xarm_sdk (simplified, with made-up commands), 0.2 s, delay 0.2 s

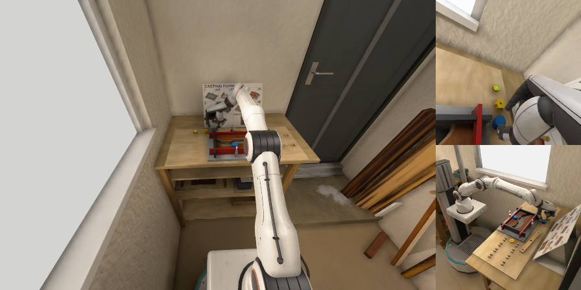R 835 152 68, 4 9 -99, 49 87 10, 22, tips 21 36 177, 22 97 178, 9 61 105, -14 57 94, -30 56 85. Camera 27 153 601, 76 -3 -65, -4 -100 0
arm.set_servo_cartesian([834.8, 151.5, 67.6, 174.2, -0.5, 150.7])
arm.set_gripper_position(135)
arm.move_thumb(21.2, 36.1, 176.7)
arm.move_index(21.6, 96.8, 178.4)
arm.move_middle(9.2, 61.4, 104.9)
arm.move_ring(-14.0, 57.1, 93.7)
arm.move_little(-30.4, 55.5, 84.6)

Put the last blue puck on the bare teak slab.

arm.set_servo_cartesian([834.6, 150.4, 65.3, 175.3, -0.3, 150.6])
arm.set_gripper_position(136)
arm.move_thumb(21.0, 35.8, 176.7)
arm.move_index(21.4, 96.7, 178.4)
arm.move_middle(9.1, 61.5, 105.1)
arm.move_ring(-14.1, 57.1, 93.8)
arm.move_little(-30.2, 55.6, 84.7)
